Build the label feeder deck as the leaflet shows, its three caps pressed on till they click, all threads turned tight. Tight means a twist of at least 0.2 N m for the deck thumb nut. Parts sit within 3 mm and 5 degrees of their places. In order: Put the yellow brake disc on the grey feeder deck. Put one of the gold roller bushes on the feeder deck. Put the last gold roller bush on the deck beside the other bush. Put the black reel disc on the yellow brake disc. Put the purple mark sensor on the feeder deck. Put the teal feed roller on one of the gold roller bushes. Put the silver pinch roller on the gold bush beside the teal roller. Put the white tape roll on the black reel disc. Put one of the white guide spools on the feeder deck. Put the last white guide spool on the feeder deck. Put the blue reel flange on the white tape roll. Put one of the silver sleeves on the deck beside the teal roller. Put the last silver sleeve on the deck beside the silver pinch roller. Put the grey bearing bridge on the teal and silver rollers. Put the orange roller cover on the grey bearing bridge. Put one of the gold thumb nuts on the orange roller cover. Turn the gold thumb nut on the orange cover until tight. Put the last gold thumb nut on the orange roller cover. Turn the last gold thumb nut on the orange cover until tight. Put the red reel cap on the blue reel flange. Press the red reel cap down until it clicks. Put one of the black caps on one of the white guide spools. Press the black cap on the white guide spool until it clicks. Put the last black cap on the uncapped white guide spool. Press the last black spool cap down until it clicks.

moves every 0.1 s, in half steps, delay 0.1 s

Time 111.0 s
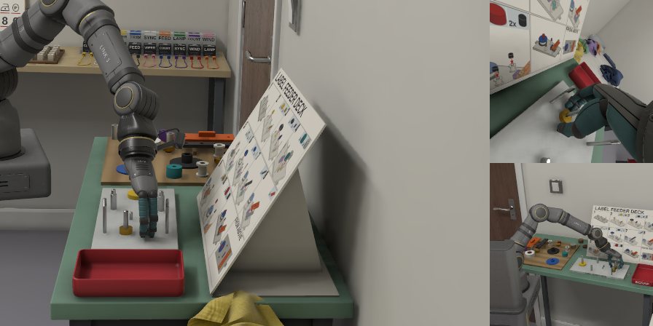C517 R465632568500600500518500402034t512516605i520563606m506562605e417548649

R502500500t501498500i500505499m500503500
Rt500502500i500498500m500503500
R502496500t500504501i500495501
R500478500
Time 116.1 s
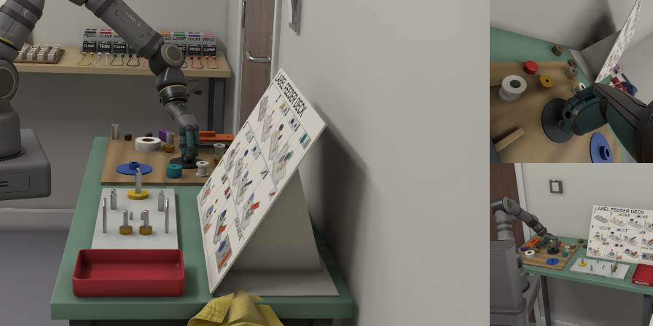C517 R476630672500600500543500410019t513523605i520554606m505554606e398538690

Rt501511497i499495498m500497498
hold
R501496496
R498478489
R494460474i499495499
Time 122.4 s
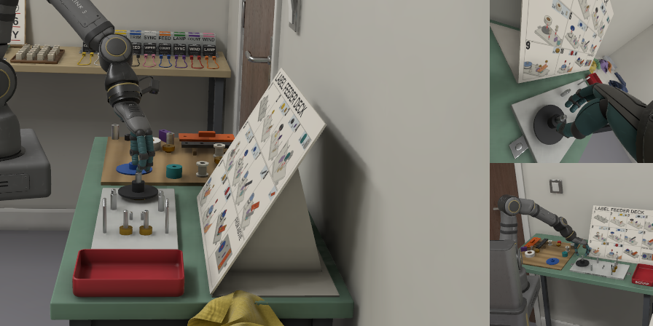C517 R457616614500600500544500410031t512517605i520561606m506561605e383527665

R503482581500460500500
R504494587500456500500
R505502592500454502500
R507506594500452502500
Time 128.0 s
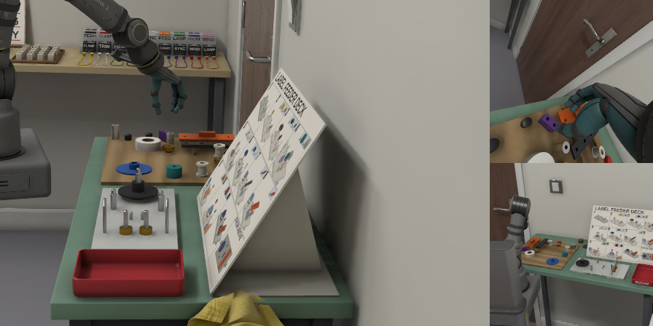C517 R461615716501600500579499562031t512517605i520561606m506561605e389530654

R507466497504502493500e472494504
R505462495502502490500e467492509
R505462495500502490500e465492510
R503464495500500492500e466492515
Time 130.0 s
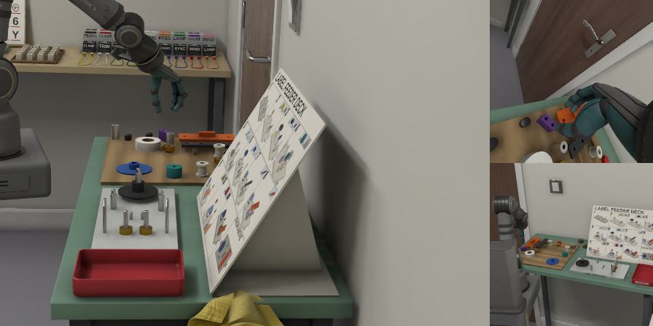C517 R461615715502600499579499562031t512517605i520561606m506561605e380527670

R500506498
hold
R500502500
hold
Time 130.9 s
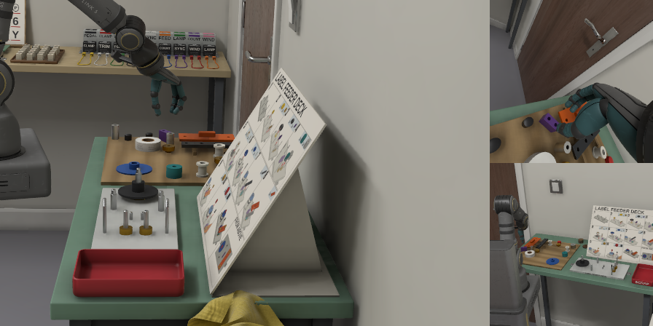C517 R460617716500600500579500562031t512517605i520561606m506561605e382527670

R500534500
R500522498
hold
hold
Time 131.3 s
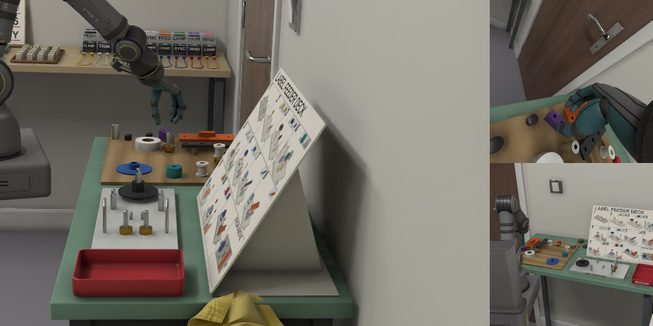C517 R460622716500600500579500562031t512517605i520561606m506561605e385528671

R502500500
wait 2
R502514500t500506500i500494500m500495500
R500528500
R500536498t500506500i500494500m500495500
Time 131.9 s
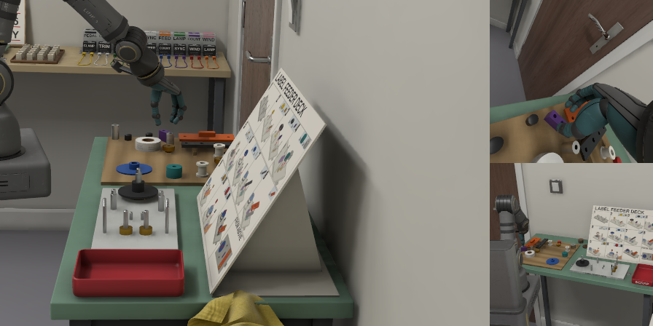C517 R460623716500600500579500562031t512517605i520561606m506561605e385528671

R500534498t500505500i500494500m500495500
R502528499t500504500i500494500m500495500
R502520500t500504500i500494500m500495500
Ri500493500m500495500
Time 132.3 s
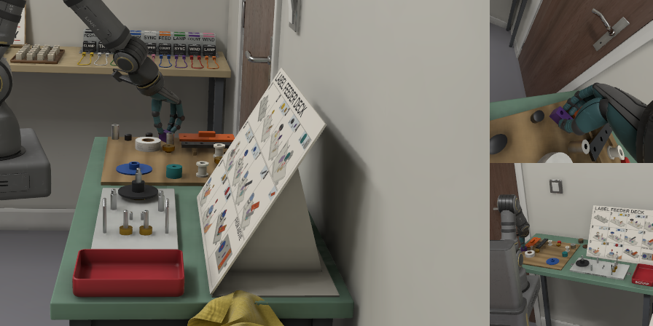C517 R460629716500600500579500562015t513525605i520552606m506553605e389529672

R500504500t500503499i499498499m500499499
Rt501507498i499497498m499498499
Rt502512496i498496497m499497498
Ri499494498m499496498
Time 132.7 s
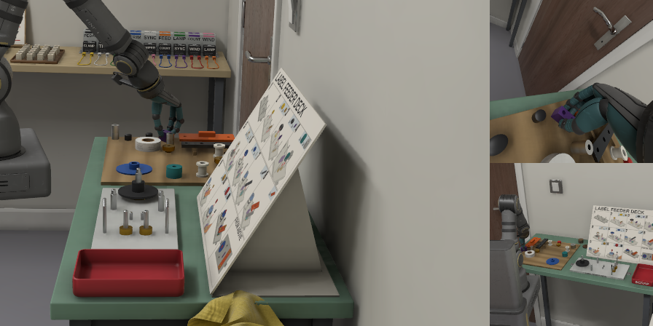C517 R461630716500600500579500562013t512525605i520550606m506551605e391530672

Rm500495498
hold
R502496500
R502478500
R502452500
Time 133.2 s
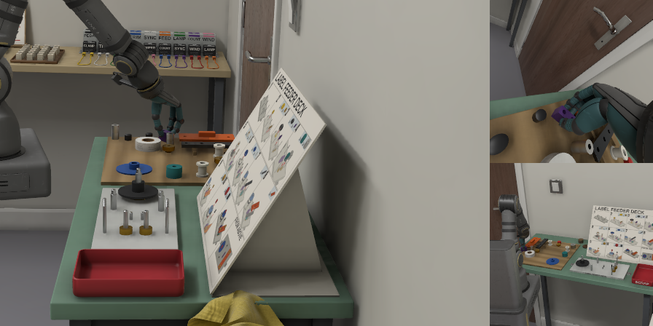C517 R460630716500600500579500562012t513527604i521550606m506551605e391530672

R500426498
R499412494
R500412473498510500500
R501420451498522500500
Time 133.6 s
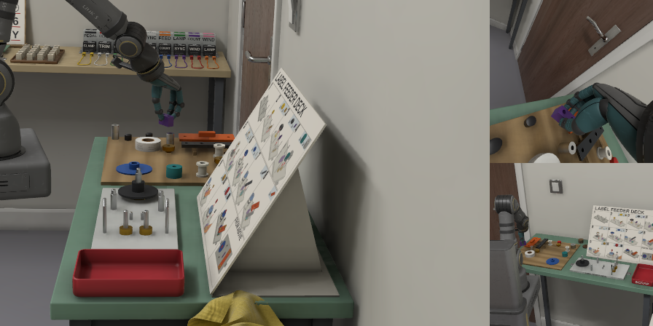C517 R460620716500600501579500562012t513527604i521550606m506551605e384528671

R501442426500534500500
R500464412500542500500
R499484401500546502500
R500496395500548502500
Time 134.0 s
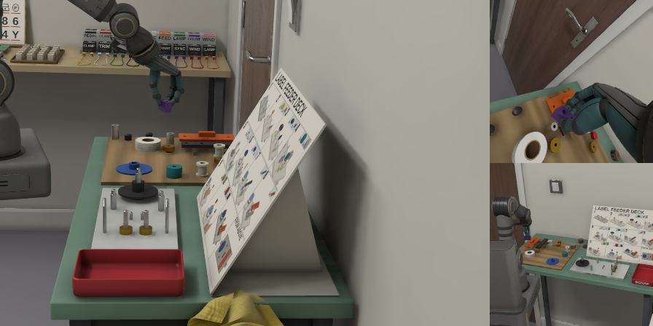C517 R460609704500600500589500546012t513527604i521550606m506551605e374526666

R501502393500550500500
R501504393500550500500
R501504393500550500500
R499504393500550502500
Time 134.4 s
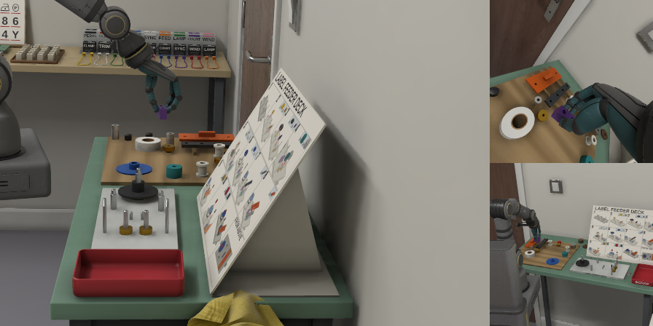C517 R460609686500600501598500519012t513527604i521550606m506551605e367526664

R499504393498550500500
R499504393498550500500
R501504393498550500500
R501504393500550502500
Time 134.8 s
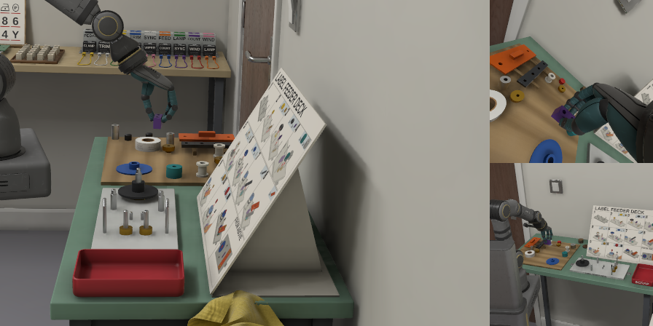C517 R460609670500600500600500493012t513527604i521550606m506551605e364526665

R501504393500550502500
R499502393500550500500
R499502393498548500500
R499504393498548500500
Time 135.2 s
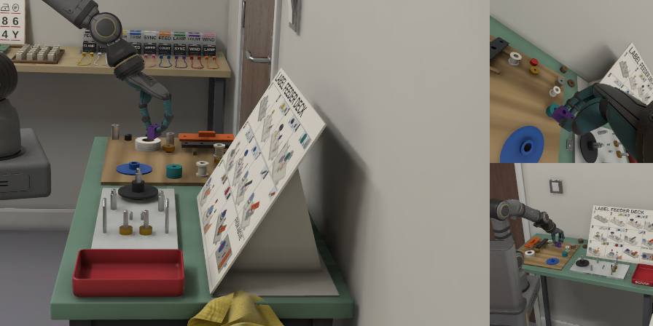C517 R460610650500600501592500461012t513527604i521550606m506551605e366526667

R501504393498550500500
R501504393500550500500t500510497
R501502393500550500500
R499504393500550500500
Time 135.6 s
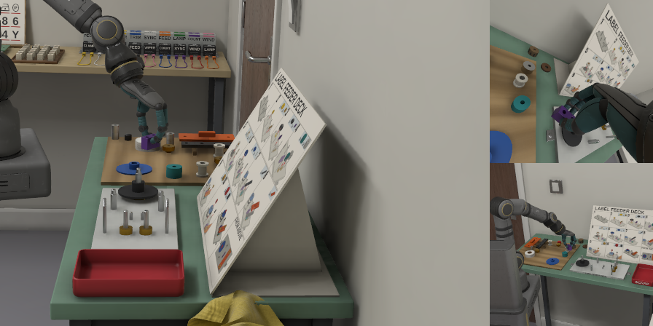C517 R460611635500600500580500440012t513527604i521550606m506551605e371526666

R499504393498550500500
R499504393498550501500
R499504393498550501500
R500504395500548500500
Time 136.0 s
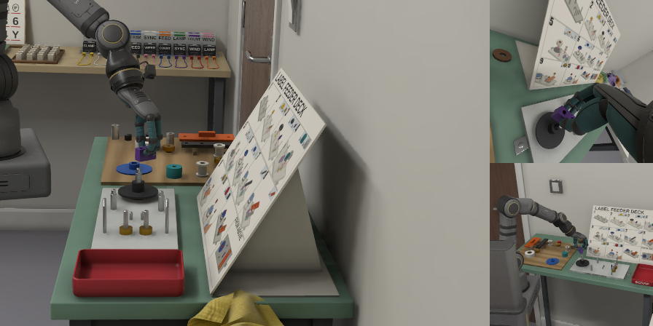C517 R459611614500600500556500417012t512527604i521550606m506551605e378527662

R500504395500548500500
R499506399498548500500
R498512403498546500500
R498520411498542500500
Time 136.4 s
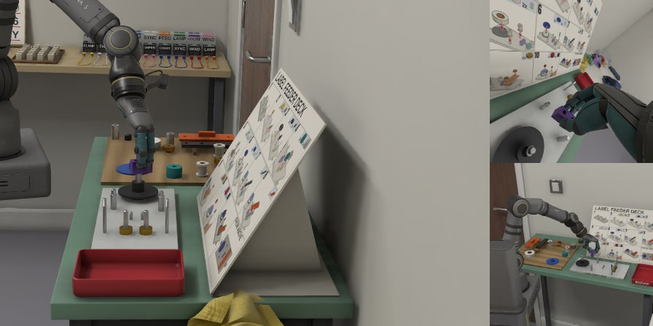C517 R459612597500600501531501405012t512527604i521550606m506551605e387529656

R500536424498534500500
R501548443500526500500
R502556466500516500500
R502552484
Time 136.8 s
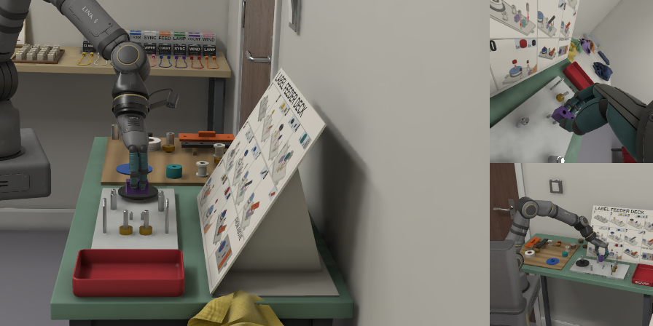C517 R459617585500600500513500401012t512527604i521550606m506551605e396533650

R501536496t502510497i498493497
R500518500
hold
hold
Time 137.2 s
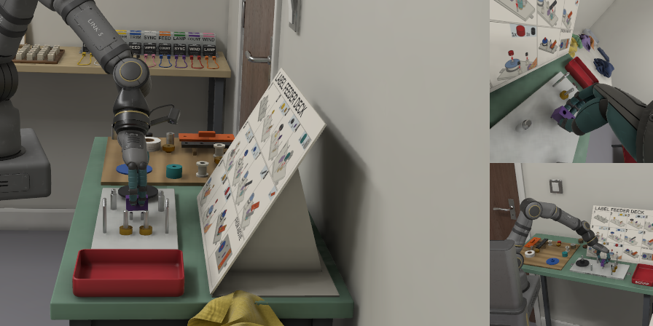C517 R459624583500600500509500400012t512526604i520550605m506551605e400536648

hold
R500502498498504500500
R501506496498508500500
R503510497
R502512499500506500500
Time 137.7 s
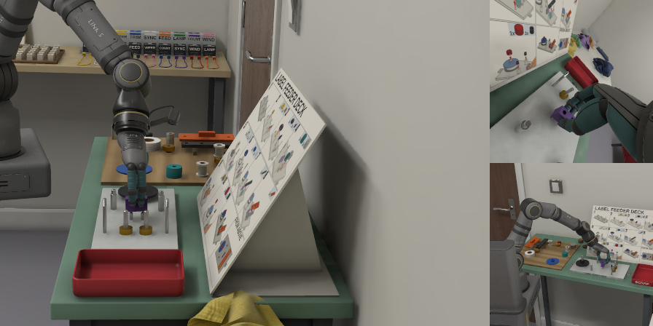C517 R459625583500600500508500400012t512526604i520550605m506551605e400536648

R502512500
R500514500
R502516500
R502518500
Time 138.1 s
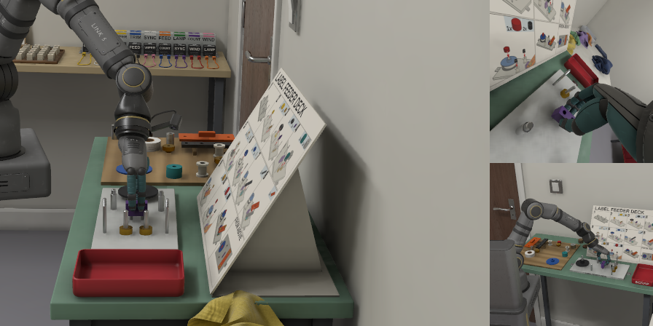C517 R459627583500600500505500400012t512526604i520550605m506551605e402537647

R500514500
R500508500
Ri499494498
hold
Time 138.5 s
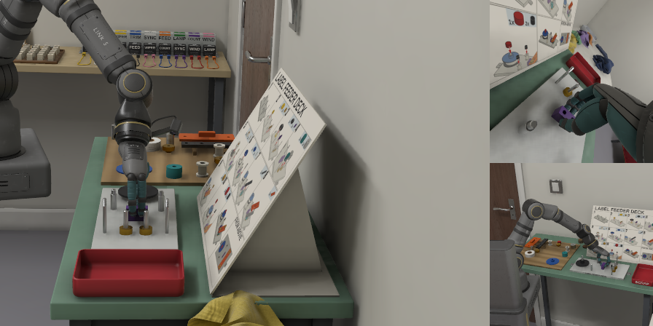C517 R459629583500600500505500400012t512526604i520550605m506551605e403538647

hold
Rt501506499i500497500m500498500
Rt500499500i500499500m500499500
Ri500501500m500501500
Rt500498500i500502500m500502500
Rt500498500i500503500m500503500
Rt500498500i500503500m500503500
Rt500492500i500510500m500509500
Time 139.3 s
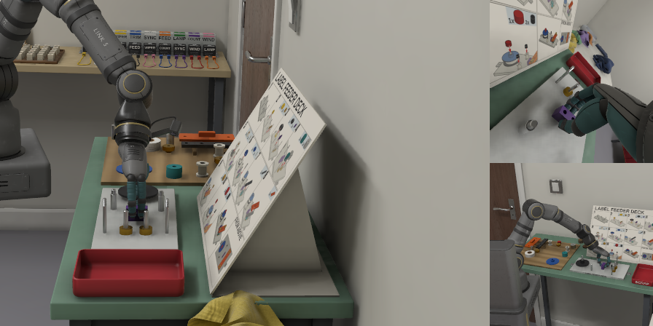C517 R459630582500600500505500400016t512523604i520552605m506553605e403538647

Rt500487500i500515500m500514500
Ri500515500m500514500
hold
Rt501496500
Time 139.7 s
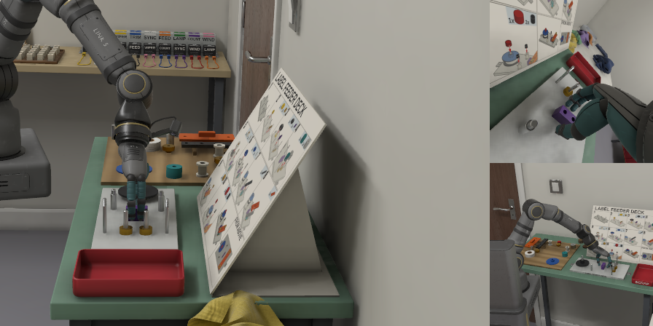C517 R459630582500600500505500400040t512513605i520565606m506565605e403538647

hold
hold
hold
R500486500
R500464500
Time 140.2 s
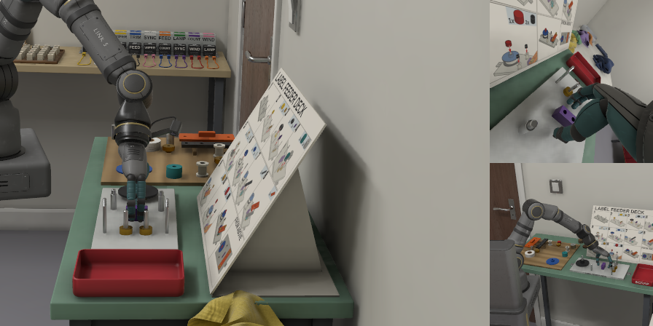C517 R459629582500600500505500400048t513509605i520570605m506569605e403538647

R501438502
R502418509500498502500
R507418530500496502500
R511432564500494500500
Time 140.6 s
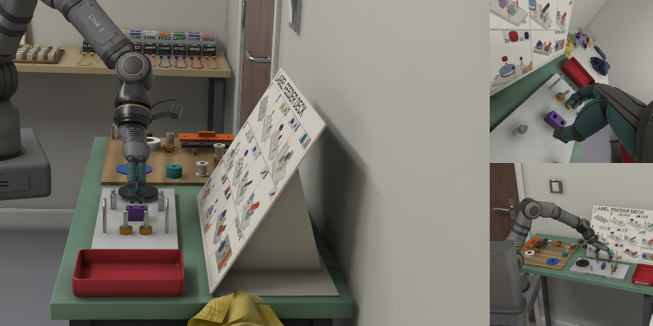C517 R459619583500600500505500400048t513509605i520570605m506570605e400535649

R518458599500492500500
R522482622500488500500
R525500636500486502500
R525508639501486502500
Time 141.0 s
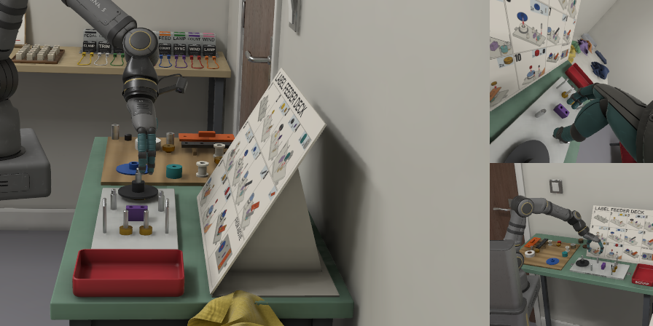C517 R462612596500600499510499400048t513509605i520570605m506570605e394531655

R526510642502488500500
R524510641502488500500
R524512641500488500500
R523514637500488500500
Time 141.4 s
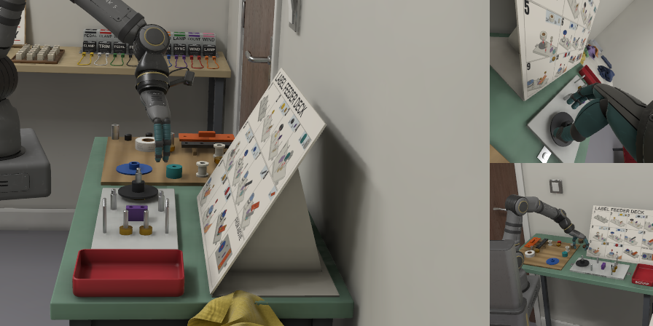C517 R466614623500600500518500402048t513509605i520570605m506570605e391530661

R523520627500488500500
R520528614502490500500
R517540586502492500500e529512507
R509546556
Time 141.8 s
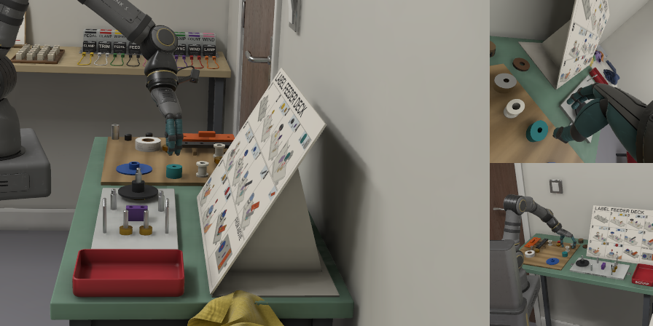C517 R470618644500600499524499403048t513509605i520570605m506570605e393530665

R506542526
R502526509500498500500
R501512502
hold
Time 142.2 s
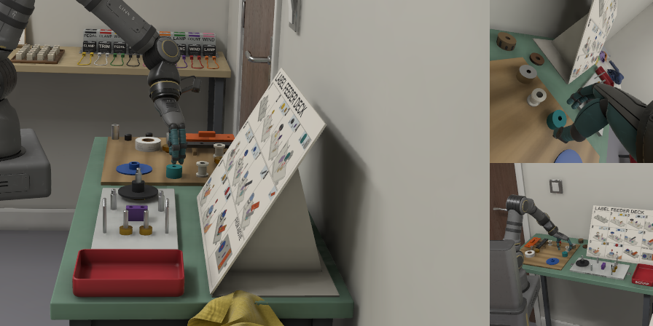C517 R470624649500600499526499403048t513509605i520570605m506570605e397532665

hold
hold
R500512498t500506500i500495500m500495500
R500524498
R500532498i500495500m500495500
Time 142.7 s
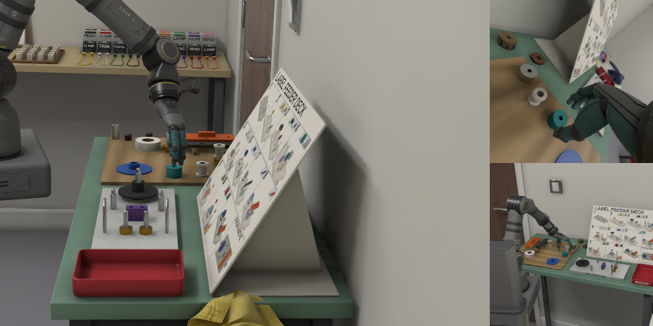C517 R470625649500600499526499404044t513511605i520567605m506567605e398532665

R500530500t500505500i500495500m500495500
R500522500i500495500m500495500
R500518500502500500500t500504500i500494500m500495500
Rt500504500i500494500m500495500
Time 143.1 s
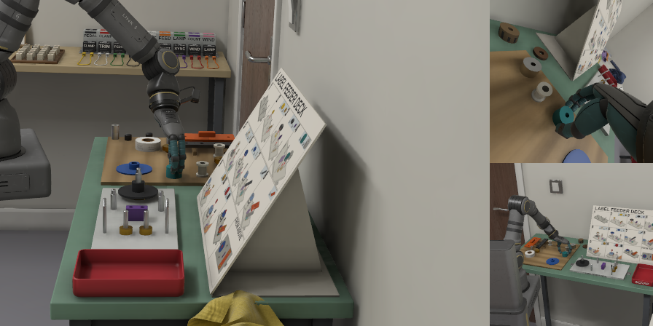C517 R470630649500600499526499404032t513517605i520561605m506561605e400533665

Rt500504500i500494500m500495500
Rt499500500i500499500m500495500
Rt500504499i499498499m500499499
Rt500509498i499497499m500499499
Rt501512498i499496499m500498499
